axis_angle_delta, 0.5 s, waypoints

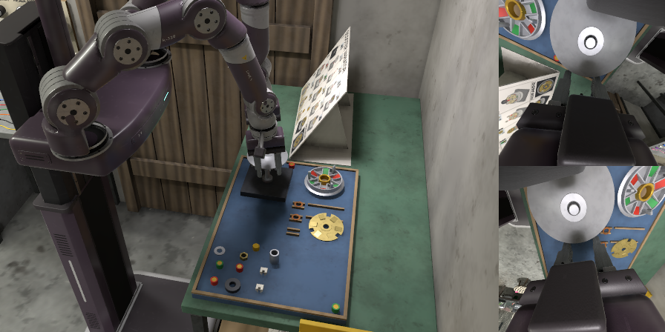R 422 59 982, 9 3 -100, 96 26 10, 41. L 387 188 983, 9 0 -100, -96 -26 -9, 40. Base. Camera 606 -933 1849, -18 74 -65, 98 22 -2

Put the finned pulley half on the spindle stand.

right position: 0.0 0.3 -5.0; rotation: 0.96 0.17 0.22 1.8; gripper: 4.0
left position: 0.0 -0.2 -5.0; rotation: -0.60 -0.78 -0.14 0.3; gripper: 4.0
base: 0.0 0.0 0.0
